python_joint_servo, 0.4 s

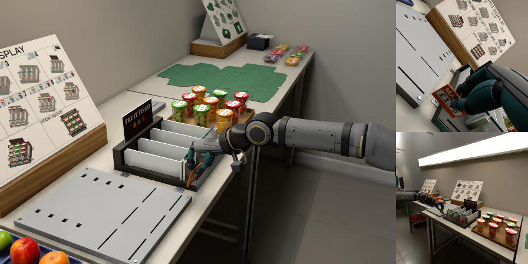R joints 3 9 -1 88 2 28 -9, 604 -30 882, 31 -9 -95, 95 3 31, 0, tips 13 33 105, 18 46 105, 4 45 105. Torso joints 259. Base. Camera 263 727 1401, 36 -82 -45, -91 -41 2
arm.servo_j([0.059, 0.157, -0.022, 1.538, 0.037, 0.487, -0.152])
arm.gripper.move(0.000)
arm.move_thumb(0.013, 0.033, 0.105)
arm.move_index(0.018, 0.046, 0.105)
arm.move_middle(0.004, 0.045, 0.105)
torso.move(0.259)
base.move(0.000, 0.000, 0.000)

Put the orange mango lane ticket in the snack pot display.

arm.servo_j([0.141, 0.244, -0.050, 1.427, 0.042, 0.547, -0.292])
arm.move_thumb(0.013, 0.038, 0.103)
arm.move_index(0.018, 0.045, 0.105)
arm.move_middle(0.004, 0.043, 0.105)
